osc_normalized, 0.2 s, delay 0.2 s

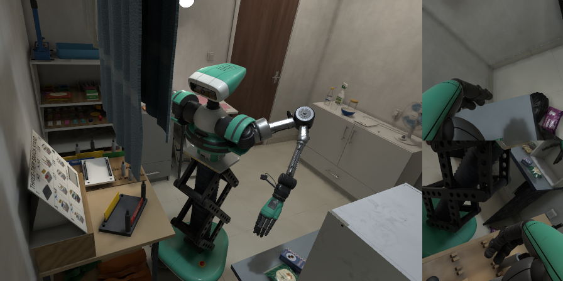R 233 -444 179, 0 1 -100, -25 97 0, 35, tips 15 22 124, 24 72 125, 6 72 125, -10 40 66, -21 39 60. L 171 482 151, -5 0 -100, -100 -1 5, 96, tips 15 12 123, 21 -106 124, 4 -106 125, -13 -107 122, -28 -104 102. Base. Camera 1068 786 1014, -71 -52 -47, -64 76 13

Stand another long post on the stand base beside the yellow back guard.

[-0.091, -0.203, 0.005, 0.001, 0.002, -0.204, 0.29, 0.000, 0.000, 0.000, 0.000, 0.000, 0.000, 0.000, 0.000, 0.000, 0.000, 0.000, 0.000, 0.000, 0.000, 0.000, 0.000, 0.000, 0.000, 0.000, 0.000, 0.000, -1.00, 0.000, 0.000, 0.000, 0.000, 0.000, 0.000, 0.000, 0.000, 0.000, 0.000, 0.000, 0.000, 0.000, 0.000, 0.000, 0.000, 0.000, 0.000]
